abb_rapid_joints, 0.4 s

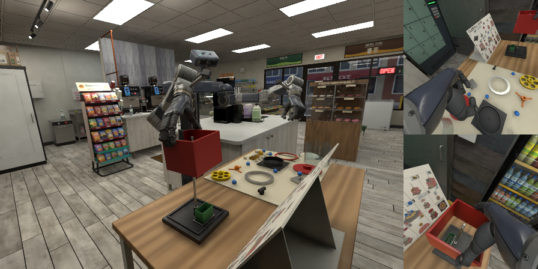R joints 66 83 -47 65 34 -92 66, 532 -623 1181, 33 6 -94, 16 -99 -1, 96, tips 15 -21 118, 21 116 118, 4 113 121, -12 112 118, -28 112 97. L joints 10 94 -72 43 105 -71 0, 626 -42 1161, -29 -30 -91, -76 65 3, 13, tips 17 -27 106, 18 -67 107, 6 -44 74, -10 -40 66, -21 -39 60. Torso joints 631. Base. Camera 941 -995 1314, -67 71 -22, 73 68 -4
T_ROB_R: MoveAbsJ [65.9,82.6,-46.8,64.8,34.0,-91.9,66.0], vmax, fine, tool0;
T_ROB_R: g_MoveTo 96.0;
T_ROB_R: Set_thumb [14.8,-21.2,117.9];
T_ROB_R: Set_index [20.7,115.7,118.0];
T_ROB_R: Set_middle [3.6,113.2,121.3];
T_ROB_R: Set_ring [-12.3,112.1,117.9];
T_ROB_R: Set_little [-28.1,111.6,97.2];
T_ROB_L: MoveAbsJ [9.8,94.0,-72.2,43.4,105.0,-71.3,0.3], vmax, fine, tool0;
T_ROB_L: g_MoveTo 13.2;
T_ROB_L: Set_thumb [17.2,-26.9,106.2];
T_ROB_L: Set_index [17.5,-66.6,107.4];
T_ROB_L: Set_middle [6.4,-43.8,73.8];
T_ROB_L: Set_ring [-9.8,-40.3,65.9];
T_ROB_L: Set_little [-21.4,-39.3,59.7];
Set_torso [631.5];
Set_base [0.0,0.0,0.0];

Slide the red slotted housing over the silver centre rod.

T_ROB_R: MoveAbsJ [68.3,73.6,-50.7,68.9,30.6,-86.0,68.5], vmax, fine, tool0;
T_ROB_R: Set_thumb [13.3,6.3,124.8];
T_ROB_R: Set_index [20.6,102.3,122.9];
T_ROB_R: Set_middle [5.3,103.3,122.8];
T_ROB_R: Set_ring [-11.3,105.1,120.9];
T_ROB_R: Set_little [-28.7,109.2,99.1];
T_ROB_L: MoveAbsJ [9.9,94.0,-72.2,43.5,105.1,-71.3,0.4], vmax, fine, tool0;
T_ROB_L: Set_thumb [17.8,-26.1,106.9];
T_ROB_L: Set_index [17.5,-66.5,107.3];
T_ROB_L: Set_middle [6.4,-43.9,73.5];
T_ROB_L: Set_ring [-9.8,-40.7,65.4];
T_ROB_L: Set_little [-21.2,-39.3,59.7];
Set_base [0.1,-0.1,0.0];
